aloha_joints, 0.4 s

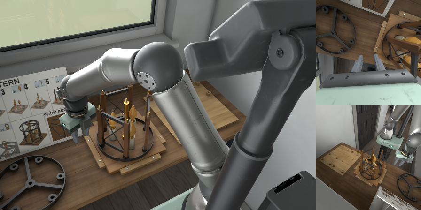R joints -48 27 -22 108 11 46 1, 466 241 951, 3 -2 -100, 34 -94 3, 34. Torso joints 520. Camera -203 416 1719, 60 -44 -67, -51 -85 10
[-0.836, 0.477, -0.378, 1.884, 0.186, 0.801, 0.017, 0.31, 0.520]

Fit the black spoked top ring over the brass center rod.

[-0.834, 0.659, -0.227, 1.728, 0.178, 0.769, -0.159, 0.31, 0.520]
